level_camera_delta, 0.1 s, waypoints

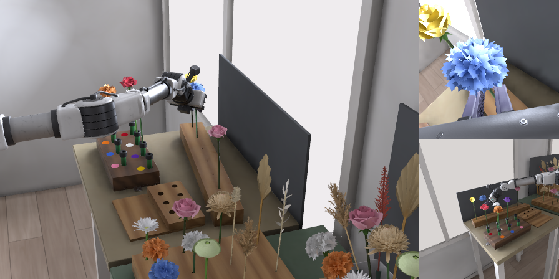R -36 775 1767, 29 65 71, 93 -3 -36, 16. Camera 927, 0 45 89, 100 -1 0

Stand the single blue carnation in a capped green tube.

R500501500499501499490
